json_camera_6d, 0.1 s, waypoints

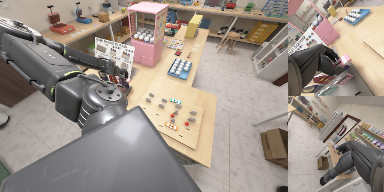R 550 203 51, 32 38 87, 77 -63 -1, 81, tips 13 -10 103, 18 89 104, 3 90 105, -11 90 102, -24 88 86. L -139 -124 704, 3 55 83, -38 78 -50, 21, tips 13 -22 104, 20 -56 105, 5 -56 105, -8 -35 48, -18 -34 44. Base. Head 57 54. Camera 1474, 0 -59 -80
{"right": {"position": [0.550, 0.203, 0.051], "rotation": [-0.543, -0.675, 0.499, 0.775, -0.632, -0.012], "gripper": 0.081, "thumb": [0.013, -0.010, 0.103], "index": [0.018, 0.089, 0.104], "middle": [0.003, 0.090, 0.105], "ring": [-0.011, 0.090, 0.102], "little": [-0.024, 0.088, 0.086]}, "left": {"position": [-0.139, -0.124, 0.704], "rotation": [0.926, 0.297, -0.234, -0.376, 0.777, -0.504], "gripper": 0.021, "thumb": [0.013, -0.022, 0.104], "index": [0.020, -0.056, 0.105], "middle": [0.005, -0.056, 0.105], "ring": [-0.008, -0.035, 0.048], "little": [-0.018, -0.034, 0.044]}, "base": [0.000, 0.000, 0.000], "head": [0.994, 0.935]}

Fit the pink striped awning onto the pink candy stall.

{"right": {"position": [0.551, 0.203, 0.051], "rotation": [-0.548, -0.674, 0.496, 0.777, -0.630, 0.003], "gripper": 0.081, "thumb": [0.013, -0.010, 0.103], "index": [0.018, 0.089, 0.104], "middle": [0.003, 0.090, 0.105], "ring": [-0.011, 0.090, 0.102], "little": [-0.024, 0.088, 0.086]}, "left": {"position": [-0.186, -0.113, 0.729], "rotation": [0.918, 0.322, -0.230, -0.395, 0.771, -0.500], "gripper": 0.007, "thumb": [0.013, -0.038, 0.100], "index": [0.019, -0.047, 0.103], "middle": [0.005, -0.048, 0.102], "ring": [-0.008, -0.035, 0.048], "little": [-0.018, -0.035, 0.043]}, "base": [0.000, 0.000, -0.001], "head": [0.991, 0.935]}
